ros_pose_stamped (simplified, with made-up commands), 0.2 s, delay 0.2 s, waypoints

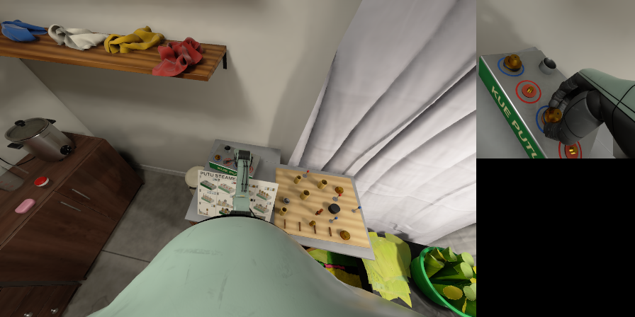R 722 -29 882, 0 0 -100, 100 -3 0, 31, tips 20 30 149, 31 80 150, 8 81 150, -13 49 72. Base. Camera 103 31 1767, 60 -6 -80, -7 -100 2
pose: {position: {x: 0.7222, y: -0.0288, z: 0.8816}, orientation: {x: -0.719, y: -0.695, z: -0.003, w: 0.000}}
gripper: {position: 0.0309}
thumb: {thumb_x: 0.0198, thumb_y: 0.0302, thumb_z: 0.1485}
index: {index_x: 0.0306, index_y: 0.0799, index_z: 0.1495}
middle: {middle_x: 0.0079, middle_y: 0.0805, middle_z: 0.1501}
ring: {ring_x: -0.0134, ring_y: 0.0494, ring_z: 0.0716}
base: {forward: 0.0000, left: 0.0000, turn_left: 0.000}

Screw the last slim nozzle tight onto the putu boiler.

pose: {position: {x: 0.7222, y: -0.0296, z: 0.8812}, orientation: {x: -0.846, y: -0.533, z: -0.004, w: -0.001}}
gripper: {position: 0.0169}
thumb: {thumb_x: 0.0207, thumb_y: 0.0453, thumb_z: 0.1448}
index: {index_x: 0.0297, index_y: 0.0737, index_z: 0.1479}
middle: {middle_x: 0.0077, middle_y: 0.0719, middle_z: 0.1473}
ring: {ring_x: -0.0133, ring_y: 0.0504, ring_z: 0.0686}
base: {forward: 0.0000, left: 0.0000, turn_left: -0.001}
